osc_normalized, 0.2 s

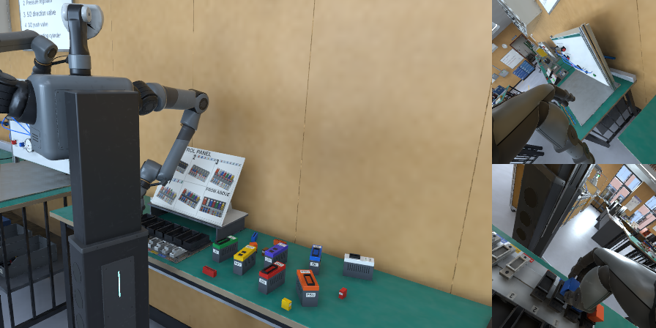R 159 -222 81, -2 1 -100, -20 98 1, 22, tips 16 27 123, 25 66 124, 6 65 124, -13 42 57. L 605 -52 551, 0 0 -100, -100 0 0, 96, tips 17 13 122, 29 -106 123, 6 -107 125, -18 -107 121. Base. Camera -1193 458 694, 70 -67 -24, -68 -73 4

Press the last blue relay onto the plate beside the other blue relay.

[0.000, 0.000, 0.000, 0.000, 0.000, 0.000, 0.86, 0.000, 0.000, 0.000, 0.000, 0.000, 0.000, 0.000, 0.000, 0.000, 0.000, 0.000, 0.000, 0.000, 0.000, 0.000, 0.000, 0.000, 0.000, -1.00, 0.000, 0.000, 0.000, 0.000, 0.000, 0.000, 0.000, 0.000, 0.000, 0.000, 0.000, 0.000, 0.000, 0.000, 0.000]
